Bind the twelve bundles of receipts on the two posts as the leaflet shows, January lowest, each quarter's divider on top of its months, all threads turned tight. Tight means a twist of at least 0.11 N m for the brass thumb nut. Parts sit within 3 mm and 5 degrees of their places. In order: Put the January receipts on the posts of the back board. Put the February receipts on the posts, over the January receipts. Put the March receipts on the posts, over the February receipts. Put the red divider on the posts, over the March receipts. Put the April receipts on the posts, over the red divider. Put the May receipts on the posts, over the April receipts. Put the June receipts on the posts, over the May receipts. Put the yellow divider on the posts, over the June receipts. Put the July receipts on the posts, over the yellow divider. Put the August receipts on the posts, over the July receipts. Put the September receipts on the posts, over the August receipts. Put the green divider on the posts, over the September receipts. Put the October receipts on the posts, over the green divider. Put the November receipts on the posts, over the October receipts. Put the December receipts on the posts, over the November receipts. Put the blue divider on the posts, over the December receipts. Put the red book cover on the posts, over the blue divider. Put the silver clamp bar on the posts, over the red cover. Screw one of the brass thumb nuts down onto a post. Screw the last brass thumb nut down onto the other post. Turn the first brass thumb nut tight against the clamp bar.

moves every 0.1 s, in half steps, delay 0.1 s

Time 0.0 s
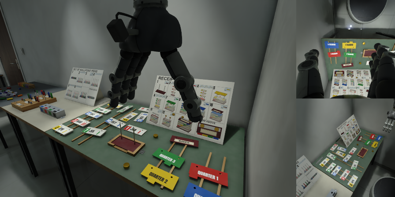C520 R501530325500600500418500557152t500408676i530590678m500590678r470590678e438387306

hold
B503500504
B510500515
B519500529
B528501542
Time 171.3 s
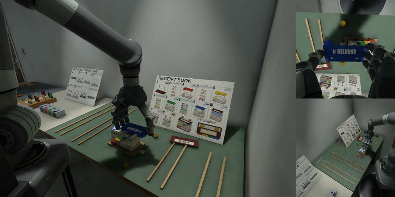C520 R482578383500600501417500555120t500424676i530567678m500568678r470568678e405458349

R443508555
R461510538500502500500
R478510521
R491508510503500501500
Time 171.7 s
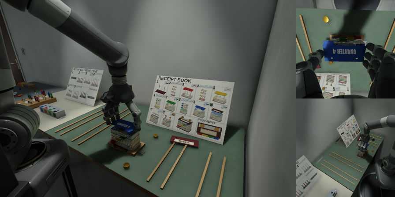C520 R471580394501600500417501556120t500424676i530567678m500568678r470568678e400458349

hold
R502502499
hold
hold
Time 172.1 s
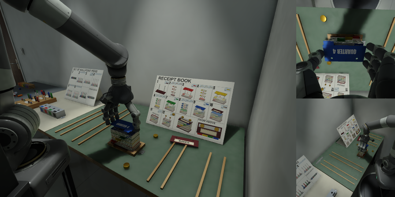C520 R470581395500600501417500556120t500424676i530567678m500568678r470568678e400458349

hold
R500502500498500501500
R501504502499500503500
R501506502499500503500
R500508500
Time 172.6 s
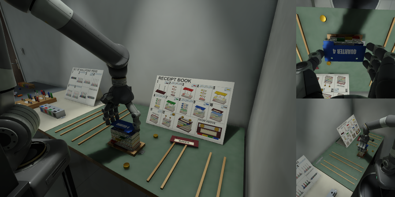C520 R470581395499600500417499556120t500424676i530567678m500568678r470568678e401458350

R498508501
R500508500
R500506500
R500506500
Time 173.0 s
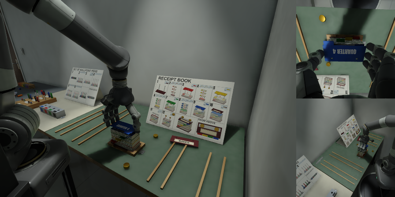C520 R470583395499600500417499556120t500424676i530567678m500568678r470568678e403458350

hold
hold
R499500498
hold
R500502500t500507502i500497500
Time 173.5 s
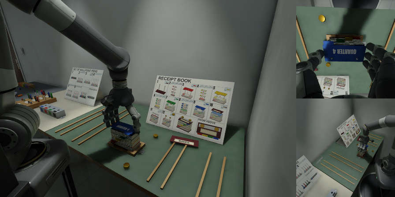C520 R470584395499600500417499556120t500424676i530567678m500568678r470568678e403458350

R501506502
R500510500
R500510500
R500508500
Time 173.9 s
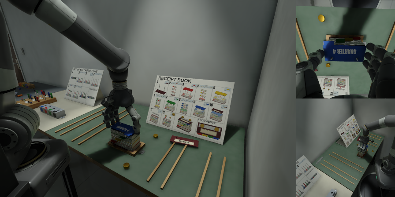C520 R470585395499600500417499556120t500424676i530567678m500568678r470568678e404458351

R500504500
hold
R500500500
hold
Rt500505501m500497501r500498500
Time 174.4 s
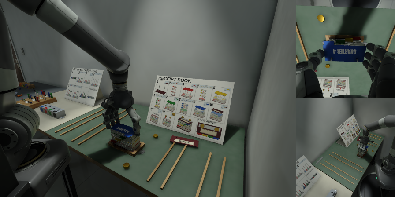C520 R470586395499600500417499556120t500424676i530567678m500568678r470568678e405458351

Rt500502502i500503500m500500502r500507500
Rt500495502i500519499m500508502r500527496
Rt500488500i500539492m500512501r500540489
Rt500486500i500547483m500514500r500547479
Rt500488498i500532485m500511499r500531483
Rt500492498i500518488m500510498r500517488
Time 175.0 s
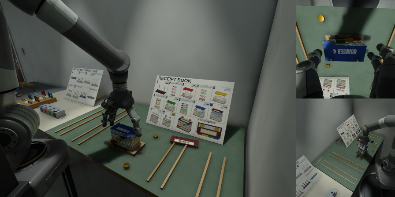C520 R470586395499600500417499556143t500414677i530603671m500580680r470607669e405458351

Rt500496499i500509493m500506499r500506495
Rt500498499i500507495
R500498500t500505500m500495500
R500488500t500512500m500488500
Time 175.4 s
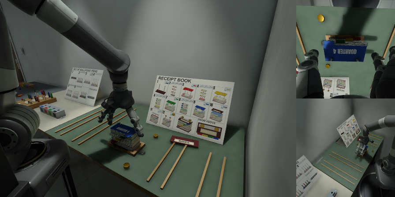C520 R470586395499600500417499556152t500407676i530623658m500590678r470624657e405458351

R503474501t500512500m500489500
R517462500498498501500t500510499m500489499
R535458502499494503500t500508500m500489500
R563466502497492503500t500507500m500489500
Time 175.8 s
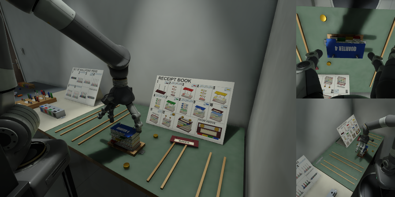C520 R472581395499600500417499556134t500420676i530625657m500577678r470625657e403458350

R585478505497492503500t500507500m500495500
R602492505497492503500t500507500m500495500
R608506505497492503500t500507500e604524521
R609522507497492503500t500498500m500495500r500499501
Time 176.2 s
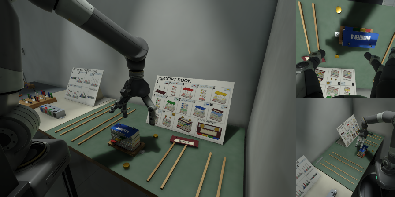C520 R489575396496600498413498550116t500428676i530624657m500567678r470625657e416460354

R608534505496492501500t500499500m500499500r500500501
R603544507496490501500t500502499
R601552508496490501500t500501499m500499500
R598556506496492501500t500504500i500498501m500493500r500497502
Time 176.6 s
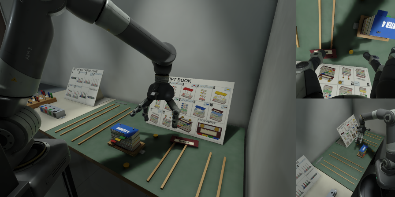C520 R513582397493600494410496544112t500429676i530624657m500564678r470625657e441469359

R592556507498492501500t500501500i500500499m500498500r500501499
R574550505497492499500t500503500i500501499m500502500r500503497
R555544503497492499500t500502500r500503497
R531532503r500504496
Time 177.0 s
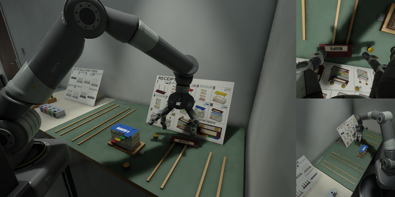C520 R533594398490599491408494539106t500432676i530624657m500562678r470622660e460483365

R514520503499498498500r500504496
R505508502r500503497
Rr500503497
hold
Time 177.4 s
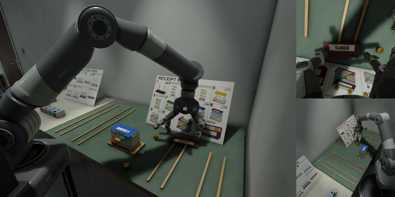C520 R538599399491599490407495536108t500433676i530625657m500564678r470621660e465488366

Rr500503497
hold
R502502499501500497500r500503497
R506508498500500496500r500503497
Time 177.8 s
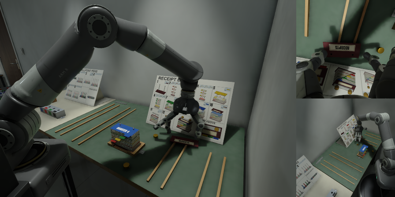C520 R538600399491599490407495536108t500433676i530625657m500564678r470619662e464488366

R507516495500502496500r500503497
R508522497500502496500r500503497
R504522499
R500518500
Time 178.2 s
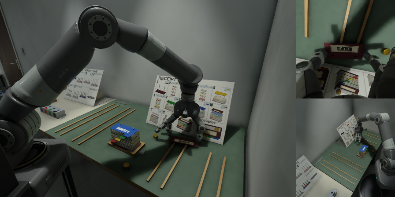C520 R540603398494599491407498537108t500433676i530625657m500564678r470616664e465488366

R500510500
hold
Rt500504500m500496500r500509492
R500502500t500507500m500498500
Rt500505500i500498502m500492500r500507494
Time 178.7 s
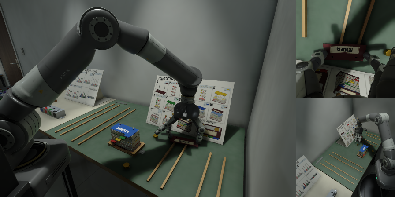C520 R540605398494599491407498537107t500433676i530625657m500564678r470616664e466489366

Rt500509500i500493506m500485500r500501499
Rt500511500m500479500r500496503
Rt500513500i500492506m500481500r500493505
Ri500492506m500481499r500494504
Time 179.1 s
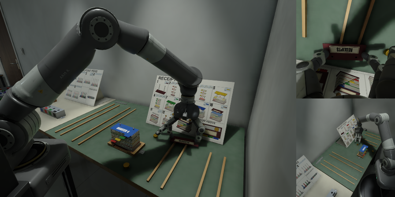C520 R540605398494599491407498537097t500438676i530620661m500559678r470617664e466489366

Rt500514500i500492506m500480499r500497502
Ri500492505
R499500498t500514500i500492505m500479499r500502499
R497490499i500492505
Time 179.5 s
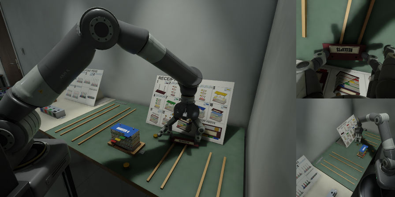C520 R540605398494599491407498537097t500439676i530611668m500559678r470606672e466489366

R493476498i500492505
R478458499502502499500i500492504
R459446498504506499500
R435440496506506498500
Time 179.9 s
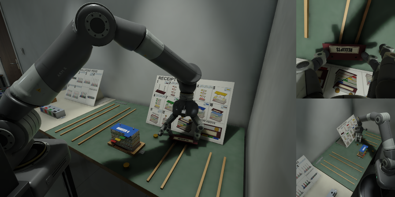C520 R537600398495599491407498538096t500438676i530601674m500558678r470608670e462486365

R416442497506506498500i500496502m500480499
R402446495504508499500
R395450494504508499500
R392454495504508499500
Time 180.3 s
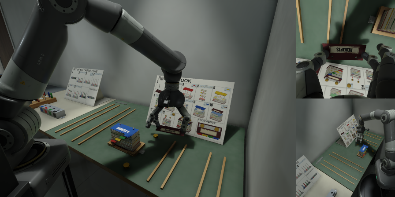C520 R520587397497600496410499543097t500439676i530596676m500559678r470608670e445471360

R390458496504510499500
R388468497506510500500
R387476495506508500500
R391484493504508499500
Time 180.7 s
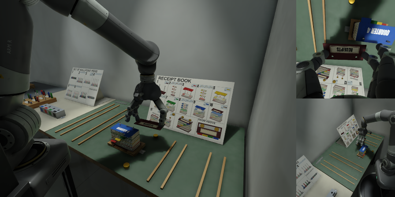C520 R495579396500600500413500549098t500438676i530595677m500559678r470608670e420461354

R399492497504506499500
R420502497503506501500
R445506497503506501500
R472508500
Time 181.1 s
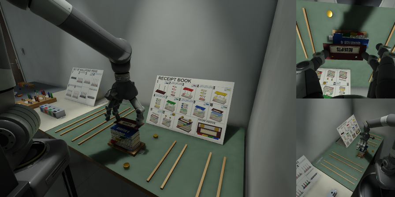C520 R474577395502600503415500553098t500438676i530595677m500559678r470608670e399458349

R489508500
hold
hold
hold
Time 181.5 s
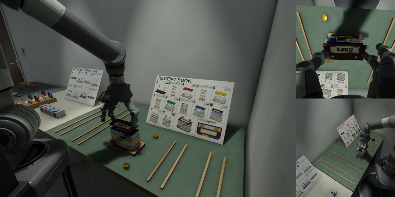C520 R470578395502600504416500555098t500438676i530595677m500559678r470608670e396458348

R500502500
R500504500
R500506500502500499500
R501508502
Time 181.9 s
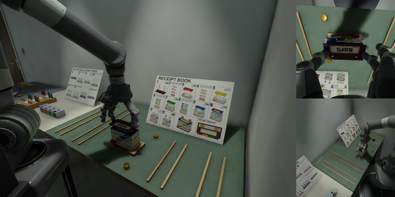C520 R470579395502600504416499555098t500438676i530595677m500559678r470608670e397458348

R500508500
R500508500
R500510500
R500510500
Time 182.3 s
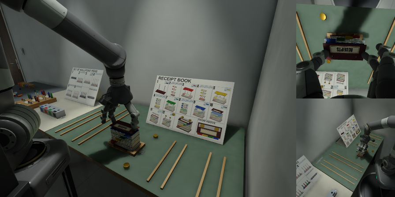C520 R470581395502600505416499555098t500438676i530595677m500559678r470608670e398458348

R500510500
R500510500
R500506500
R500502500
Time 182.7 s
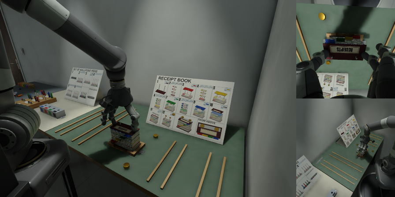C520 R470583395502600505416499555098t500438676i530595677m500559678r470608670e399458349

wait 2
R500498500t500507500m500489500
Rt500501500m500500499
R500498500t500498500m500502500
R500496500t500499500m500501500
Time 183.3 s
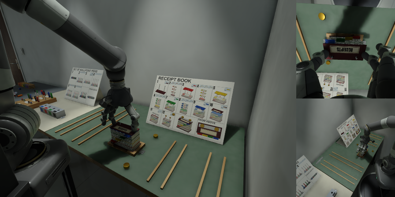C520 R470583395502600505416499555098t500438676i530595677m500560678r470608670e399458349

R499486503t500498500m500502500
R498476507t500497500i500515492m500505500r500508494
R494472525i500522487r500511491
R490474548t500497500i500522486r500511491
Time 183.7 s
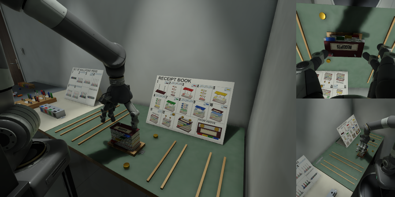C520 R469579396502600505416499555104t500436676i530602673m500563678r470611668e397458348

R484486578498500501500t500497500i500515489r500510492
R480500601i500510492r500507494
R476510615499498503500i500507495r500505496
R473516619
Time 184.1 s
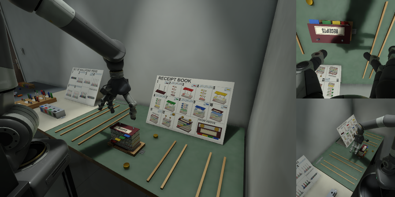C520 R466577415502600503416500555109t500432676i530621660m500565678r470623659e402458352

R474520620r500503497e569516547
R475520622r500502498
R475520622502498499500i500501499
R473520623i500502498r500503497
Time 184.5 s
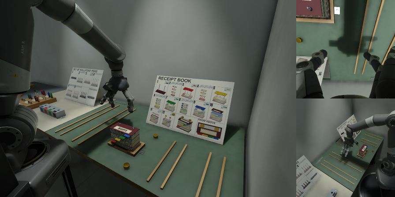C520 R460581442501600502416499554109t500433676i530623659m500565678r470623659e418462363

R475520622501498502500r500503497
R476520620
R477522622i500503497
R475520622502498499500
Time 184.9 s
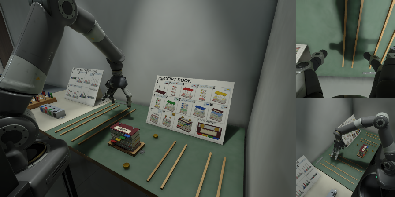C520 R454586470500600501415499553109t500433676i530623659m500565678r470622659e430471381

R475520622
R477520622
R476520620
R475520618501498502500
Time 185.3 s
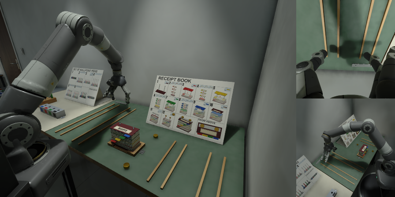C520 R448590497500600501415499553109t500433676i530623659m500565678r470622659e434485402

R478522608
R483522598
R483520587
R487524575
